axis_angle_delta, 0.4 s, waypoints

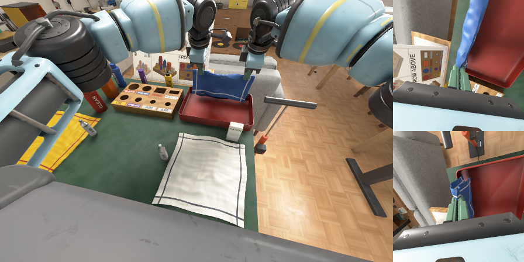R 713 -74 145, 34 -1 -94, -94 0 -34, 2. L 715 108 144, 34 0 -94, -94 2 -34, 2. Base. Head 12 52. Camera 197 16 416, 60 13 -79, 21 -98 0

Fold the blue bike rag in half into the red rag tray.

right position: -1.2 0.0 -1.9; rotation: 0.35 0.86 0.36 0.8; gripper: 0.0
left position: -1.1 0.1 -2.1; rotation: -0.24 0.97 0.00 0.8; gripper: 0.0
base: 0.0 0.0 0.0
